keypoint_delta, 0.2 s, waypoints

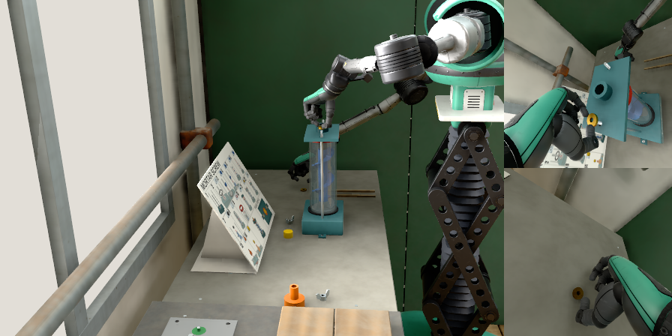R 159 764 2069, 0 100 0, -87 0 48, 20, tips 17 23 106, 17 72 107, 6 43 74, -10 40 66, -21 39 60. L 181 450 1682, -13 99 -7, 51 1 -86, 8, tips 18 -30 107, 18 -61 108, 6 -45 63, -10 -43 56, -22 -41 51. Base. Camera 795, -2 32 95, 100 5 0

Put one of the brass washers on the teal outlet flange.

R500500500504500498496500502t500500500i500500500m500500500r499500500l500499500 L497503499497501506505501492t500495498i501505497m500500501r500500500l501501501 B500500500
